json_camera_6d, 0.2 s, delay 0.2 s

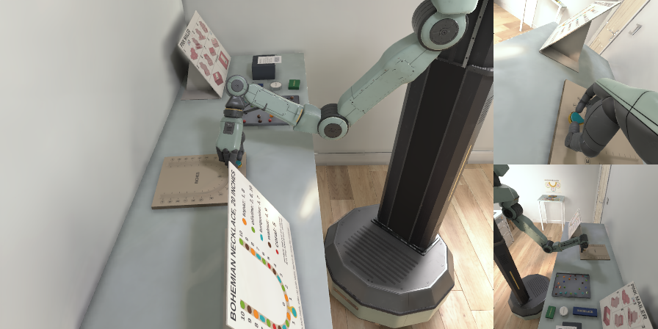R -34 1 1251, 8 75 65, -30 64 -70, 12, tips 22 34 128, 23 77 131, 8 53 80, -14 50 72. Base. Camera 859, -8 -75 -65
{"arm": {"position": [-0.034, 0.001, 1.251], "rotation": [0.951, 0.137, -0.278, -0.299, 0.644, -0.704], "gripper": 0.012, "thumb": [0.022, 0.034, 0.128], "index": [0.023, 0.077, 0.131], "middle": [0.008, 0.053, 0.080], "ring": [-0.014, 0.050, 0.072]}, "base": [0.000, 0.000, 0.000]}

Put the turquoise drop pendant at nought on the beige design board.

{"arm": {"position": [-0.040, 0.019, 1.234], "rotation": [0.981, 0.055, -0.184, -0.174, 0.653, -0.737], "gripper": 0.009, "thumb": [0.022, 0.035, 0.127], "index": [0.023, 0.073, 0.129], "middle": [0.008, 0.053, 0.081], "ring": [-0.014, 0.049, 0.072]}, "base": [0.000, 0.000, 0.000]}
